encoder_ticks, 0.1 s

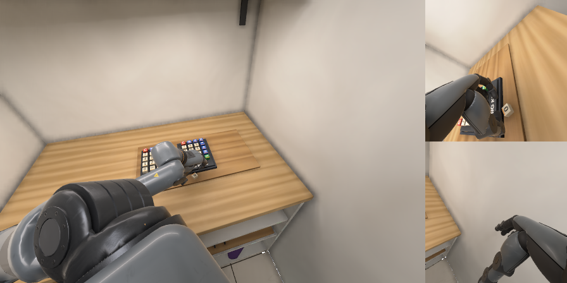R joints 95 68 -53 136 85 -98 89, 449 -54 408, 0 0 -100, 100 -1 0, 96, tips 17 -13 122, 29 106 123, 6 107 125, -18 107 121. L joints -49 38 16 140 25 -54 10, 328 449 49, 2 20 -98, -100 -2 -3, 14, tips 17 -25 107, 26 -68 109, 6 -43 75, -13 -40 67. Torso joints 666. Base. Head 50 42. Camera 104 65 608, 48 57 -67, 76 -65 0
3126,2820,1445,3593,3017,932,3059,96,17,-13,122,29,106,123,6,107,125,-18,107,121,1491,2475,2229,3641,2331,1434,2156,14,17,-25,107,26,-68,109,6,-43,75,-13,-40,67,666,0,0,2048,2614,2524

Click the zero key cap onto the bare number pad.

3127,2819,1445,3592,3016,931,3059,96,17,-13,122,29,106,124,6,107,125,-18,107,121,1492,2471,2220,3629,2325,1445,2151,14,18,-25,108,26,-67,109,6,-43,75,-13,-41,67,666,0,0,2048,2613,2524
